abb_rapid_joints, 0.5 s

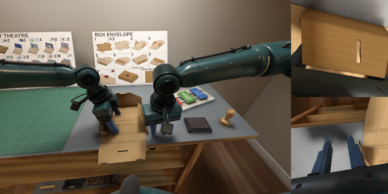R joints 110 31 -105 121 102 -77 78, 353 -81 27, 1 1 -100, -13 99 1, 28. L joints 109 35 -112 107 108 -62 -24, 430 74 15, 0 -25 -97, 100 0 0, 80. Torso joints 252. Base. Head -6 38. Camera 114 -9 373, 78 -8 -61, -10 -99 0
T_ROB_R: MoveAbsJ [109.8,31.3,-105.4,120.5,102.0,-77.1,78.3], vmax, fine, tool0;
T_ROB_R: g_MoveTo 27.7;
T_ROB_L: MoveAbsJ [109.1,34.6,-111.9,107.3,108.2,-61.9,-24.2], vmax, fine, tool0;
T_ROB_L: g_MoveTo 80.0;
Set_torso [252.3];
Set_base [0.0,0.0,0.0];
Set_head [-6.0,38.0];

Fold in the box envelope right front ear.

T_ROB_R: MoveAbsJ [109.1,31.1,-106.4,120.8,100.8,-76.2,86.2], vmax, fine, tool0;
T_ROB_L: MoveAbsJ [108.4,34.5,-112.7,107.6,106.9,-60.8,-23.8], vmax, fine, tool0;
T_ROB_L: g_MoveTo 80.3;
Set_base [0.1,0.1,0.0];
